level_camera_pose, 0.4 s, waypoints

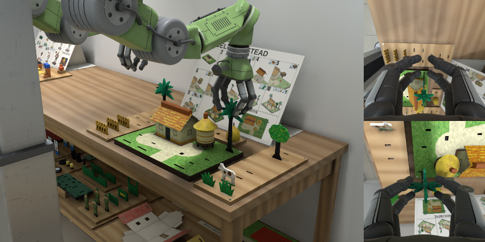R 141 392 1138, -6 100 4, -69 -7 72, 42, tips 18 -29 147, 18 29 147, -18 29 147, -18 -29 147. L -164 349 1459, 0 100 0, 72 0 69, 12, tips 18 14 147, 18 -14 147, -18 -14 147, -18 14 147. Base. Camera 535, 0 35 93, 100 0 0
R535598534494600504431493572042t500500500i500500500m500500500r500500500 L459587615500600500572500569012t500500500i500500500m500500500r500500500 B500500500

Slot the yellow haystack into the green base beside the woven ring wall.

R536593535494600504431493572042t500501500
